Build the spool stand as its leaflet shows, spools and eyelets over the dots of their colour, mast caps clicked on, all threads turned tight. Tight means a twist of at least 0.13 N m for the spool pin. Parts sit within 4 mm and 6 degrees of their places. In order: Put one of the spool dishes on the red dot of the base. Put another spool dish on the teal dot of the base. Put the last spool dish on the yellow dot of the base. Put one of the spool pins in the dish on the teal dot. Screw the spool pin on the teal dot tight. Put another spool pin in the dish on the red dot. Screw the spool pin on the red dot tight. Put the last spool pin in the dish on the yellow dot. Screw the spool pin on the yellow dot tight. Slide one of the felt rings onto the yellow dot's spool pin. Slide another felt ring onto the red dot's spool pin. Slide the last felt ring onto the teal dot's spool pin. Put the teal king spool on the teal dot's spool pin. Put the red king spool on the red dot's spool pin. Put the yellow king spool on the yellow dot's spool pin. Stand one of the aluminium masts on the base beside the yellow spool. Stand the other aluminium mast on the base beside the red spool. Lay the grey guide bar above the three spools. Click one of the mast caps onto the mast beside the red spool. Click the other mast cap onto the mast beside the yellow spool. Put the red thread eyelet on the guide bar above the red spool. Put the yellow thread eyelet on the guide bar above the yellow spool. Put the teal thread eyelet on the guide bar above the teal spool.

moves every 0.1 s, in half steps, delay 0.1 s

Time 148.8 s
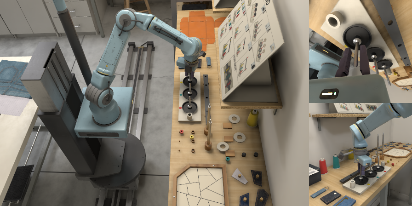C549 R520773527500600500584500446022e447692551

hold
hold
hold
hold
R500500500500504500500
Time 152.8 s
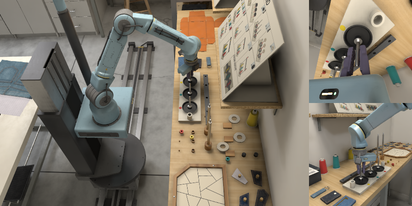C549 R520773529500600501566499575014e447685535

R493500503500388500500
R494500501500390500500
R494500498499388497500e497492476
R494498498499388497500
R495500497500390500500
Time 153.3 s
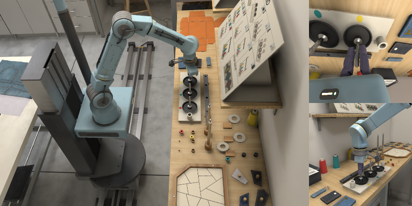C549 R518773530500600501467499594014e446683527

R496500495500392500500
R496500495501392498500
R496500495499394497500
R500500493498392499500
R500500493500392500500
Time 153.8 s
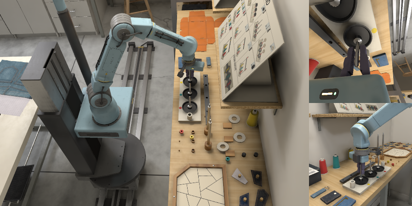C549 R517773529500600501402500520014e446681519

R502500494500396500500
R502500497500412500500
R506500499501436498486
R504500501501464498500
R502500501500486500500
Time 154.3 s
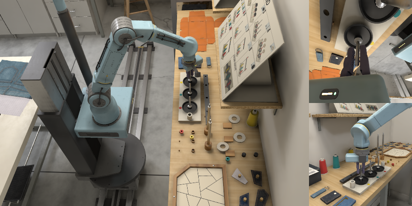C549 R518773528500600501421500439014e448681513

hold
R498500499500502500500
R497500501500526500500e497500512
R497500501500558500500
R496500502500584500500
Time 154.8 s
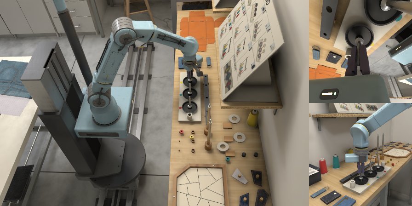C549 R518773528500600500421500439007e448682514

R498500503500600500500
R498500503500608500500
R498500503502610501500
R499500504502608501500
R501502503502608501500e496502531
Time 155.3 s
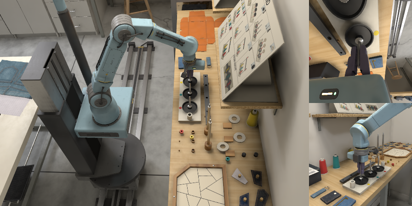C549 R518773529500600500403500524007e447682519

R501502503502610501500
R502502504502612501500
R503502502502612501500
R503502502502614501500
R503502502502612501500
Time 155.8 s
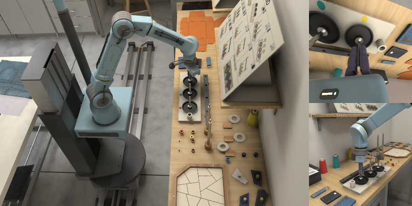C549 R519773529500600500472500596007e446683527

R503502499502614501500
R503502499503612502500e502512537
R503502499503612502500
R503502499503612502500
R501502498503612502500
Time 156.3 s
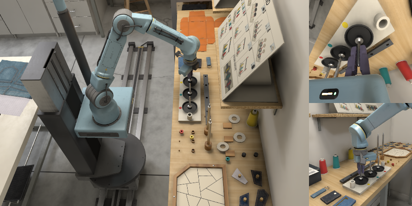C549 R519773529500600500570500571007e446685536

R502502497503614502500
R501502496502614501500
R499502497502610501500e502522547
R498504496502612501500
R498504496502612501500
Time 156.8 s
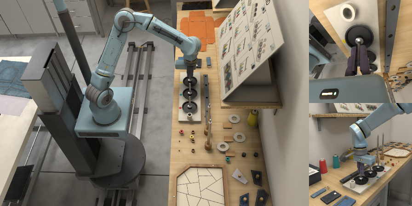C549 R520773528500600500596500474007e447690547

R498504496502614501500
R497504498502614501500
R497504498502614501500e509546559
R496504499502612501500
R496504499502612501500
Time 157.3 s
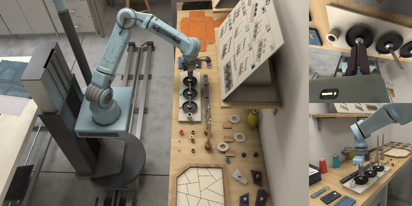C549 R519773527500600500524500403007e448699562

R494504501502602501500
R494504501502576501500
R497504501502546501500
R497504501502520501500
hold
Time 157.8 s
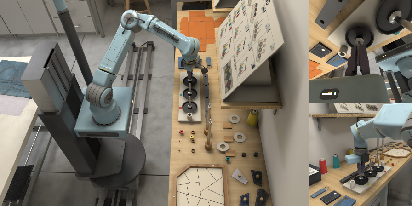C549 R519773527500600500448500415007e450711573

hold
R497504501502498501510
R497504501502498501507
hold
hold
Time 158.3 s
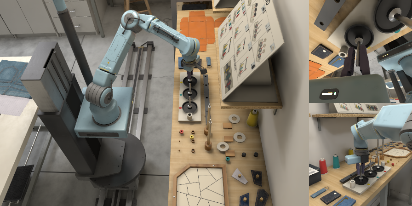C549 R518773528500600500446500416017e450711573

R501500498502486501500
R501500496500454500500
R502500494501424498500
R504498498501404498500
R507498500501392498500
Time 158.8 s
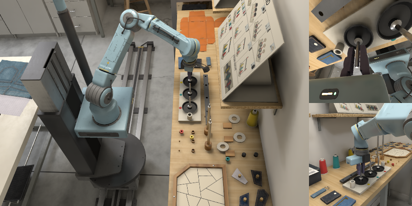C549 R518773527500600501476501403014e449706568

R507498500498388499500
R506498502498388499500
R505500503501390498500
R504500505501390498500
R504498505500388500500
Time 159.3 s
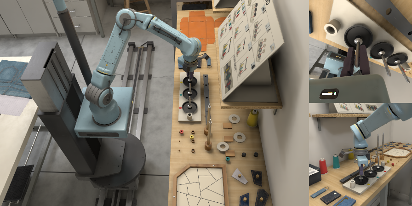C549 R520773527500600501572500430014e448693553

R503498507500388500500
R501500506501388498500e498482460
R498500506499390497500
R497500505498388499500
R497500505498388499500
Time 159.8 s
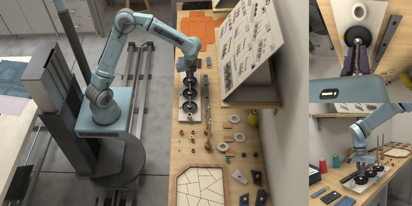C549 R520773529500600501596500529014e447687541

R497500505500390500500
R495500504500388500500
R494500501499388497500
R492500502499388497500
R493500500498390499500
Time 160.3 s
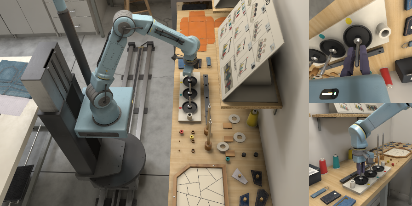C549 R519773530500600501521499598014e447684530

R494500498500388500500
R495500497500388500500e498494477
R496500495498390499500
R495500497499392497500
R497498493501394498500
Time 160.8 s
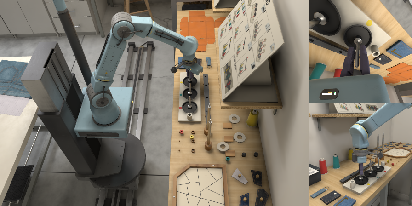C549 R518773530500600500425500566014e446682523

R497498493500394500500
R499500494500394500500
R502500494498392499500
R504500493499400497500
R504502498500422500500
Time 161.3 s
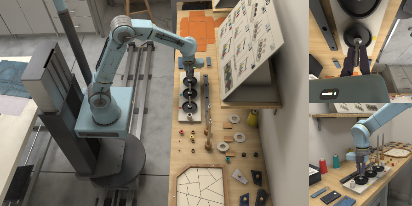C549 R517773528500600500404500472014e447681516

R503502499500448500486
R503500502500472500500
hold
hold
hold
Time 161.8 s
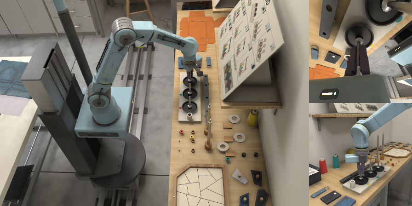C549 R518773528500600500425500434007e448682513

hold
R498500499500508500500
R498500499500538500500
R497500501502570501500e494498520
R499500502502590501500
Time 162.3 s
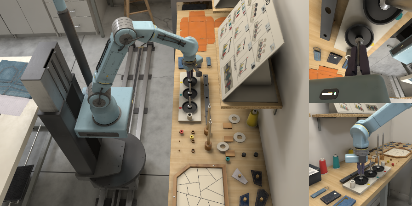C549 R518773528500600500418500443007e448682514

R498500503500604500500
R498500503502608501500
R499500502502608501500
R501500503502608501500
R501500503502608501500
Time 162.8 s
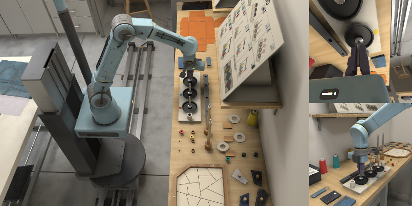C549 R518773529500600500405500532007e447682520

R501500503502612501500
R501500503502612501500e498504532
R502500501502612501500
R502500501502612501500
R502500501502612501500
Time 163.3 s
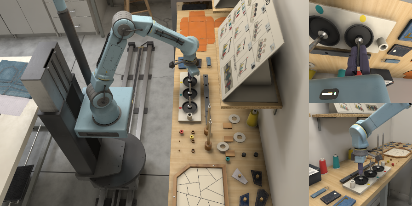C549 R519773529500600500480500598007e447683528

R503500499502614501500
R503500499502612501500
R501500498502610501500e500512539
R501502498502610501500
R501502498502612501500
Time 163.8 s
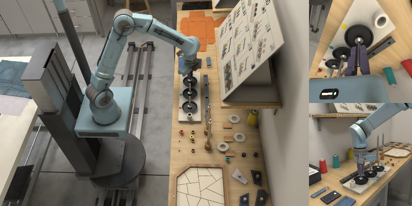C549 R520773529500600500576500565007e446685537

R501502498502612501500
R499502497503612499500
R499502497503612499500e502524547
R499502497503612499500
R498502499503612499500
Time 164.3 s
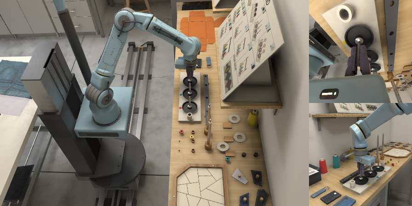C549 R520773528500600500594500465007e447690549

R497502498503612499500
R497502498502612501500
R497502498502612501500
R496504499502610501500
R496504499502610501500
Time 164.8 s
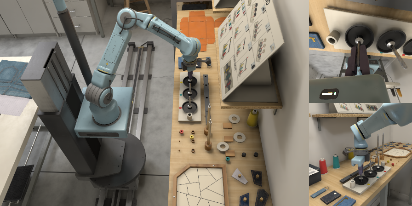C549 R519773527500600500516500401007e448700563

R497504501502592501500
R497504501502564501500
R497504501502534501500
R498504499502512501500
hold
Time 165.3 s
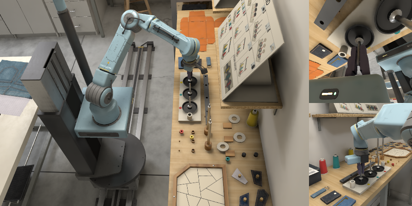C549 R518773528500600500447500415007e450710572

hold
R500504500502498501510
R500504500502498501507
hold
R500502500
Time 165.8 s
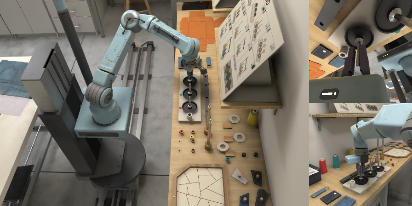C549 R518773527500600500446500416017e450711572

R500502500500486500500
R499502497501456498500
R501500496501426498500
R503498495500404500500
R507500497500392500500
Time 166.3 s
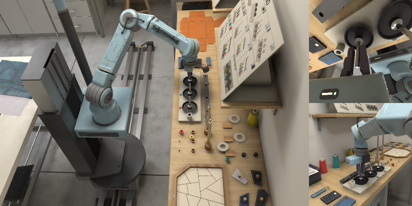C549 R518774527500600501473501404014e449706568

R507500500500388500500
R506498502501388498500
R505498503501388498500e495466451
R505498503499388497500
R503500507498388499500
